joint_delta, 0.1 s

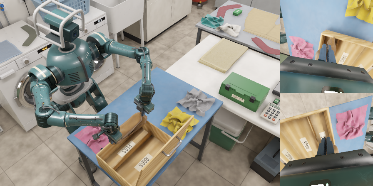R joints 100 29 -103 73 109 -91 -47, 527 -172 989, -17 2 -99, -99 3 17, 5. L joints 94 15 -93 65 102 -96 -41, 529 72 988, -17 -1 -99, 99 -1 -17, 4. Torso joints 396. Base. Camera 1142 -591 2084, -48 51 -72, 75 66 -4

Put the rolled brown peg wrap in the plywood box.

R497511500502496500490495 L496484501489498502504496 B500500500
